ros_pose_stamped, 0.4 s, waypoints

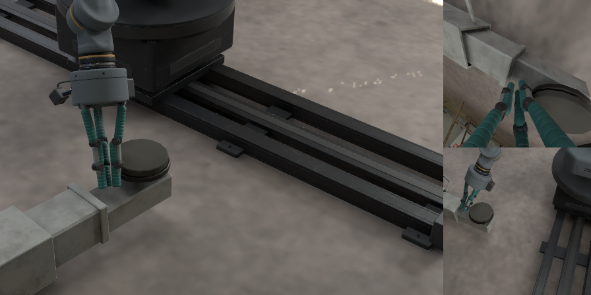R 515 399 151, 32 42 -85, -40 -75 -52, 13. Camera 1226 1188 971, -65 -49 -57, -63 78 5
pose: {position: {x: 0.5148, y: 0.3987, z: 0.1510}, orientation: {x: -0.930, y: 0.245, z: -0.105, w: 0.252}}
gripper: {position: 0.0135}

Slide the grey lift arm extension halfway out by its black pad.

pose: {position: {x: 0.4690, y: 0.4038, z: 0.1521}, orientation: {x: -0.931, y: 0.250, z: -0.084, w: 0.251}}
